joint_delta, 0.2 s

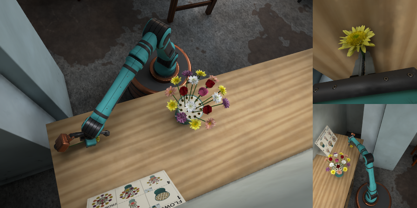R joints 64 23 86 -14 56 45, 405 -795 821, -7 -32 -94, 98 -20 0, 4. Base. Camera 729 -688 1968, -26 28 -92, 52 85 11

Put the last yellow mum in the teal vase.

R500500500501499499503 B500500500
